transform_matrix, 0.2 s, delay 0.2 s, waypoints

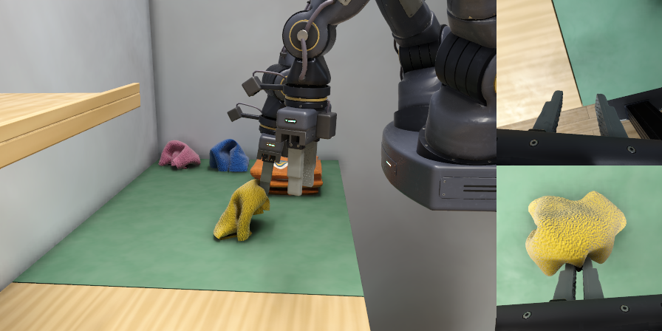R 430 50 871, 18 0 -98, 0 -100 0, 8. L 348 316 962, 5 -2 -100, -34 -94 0, 40. Base. Camera 332 1102 1192, 12 -96 -25, -99 -12 -2
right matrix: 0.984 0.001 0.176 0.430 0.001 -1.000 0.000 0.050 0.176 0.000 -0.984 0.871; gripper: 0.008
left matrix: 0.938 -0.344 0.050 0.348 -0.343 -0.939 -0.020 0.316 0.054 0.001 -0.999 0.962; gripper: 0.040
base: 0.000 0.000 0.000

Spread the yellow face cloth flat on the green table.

right matrix: 0.975 0.014 0.223 0.420 0.013 -1.000 0.005 0.029 0.223 -0.002 -0.975 0.842; gripper: 0.004
left matrix: 0.938 -0.343 0.051 0.347 -0.342 -0.939 -0.017 0.316 0.054 -0.001 -0.999 0.962
base: 0.000 0.001 0.000
